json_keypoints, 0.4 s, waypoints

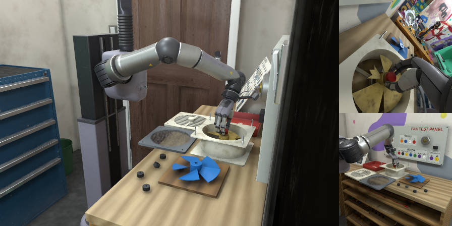R 531 -96 79, 0 0 -100, -25 -97 0, 28, tips 13 20 105, 20 60 106, 5 60 106, -9 34 55. Base. Camera 717 -1015 463, -39 86 -33, 91 41 0
{"arm": {"points": [530.6, -95.7, 198.7, 537.1, -72.6, 78.7, 525.1, -118.9, 78.7], "thumb": [13.1, 19.6, 104.7], "index": [20.3, 60.2, 105.6], "middle": [5.1, 59.8, 105.7], "ring": [-8.8, 33.8, 55.3]}, "base": [0.0, 0.0, 0.000]}

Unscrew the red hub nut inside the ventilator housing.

{"arm": {"points": [530.3, -95.6, 199.1, 528.7, -81.8, 79.1, 533.3, -109.4, 79.2], "thumb": [13.0, 28.2, 102.8], "index": [19.3, 53.8, 104.4], "middle": [5.1, 54.2, 103.6], "ring": [-8.8, 33.8, 53.3]}}
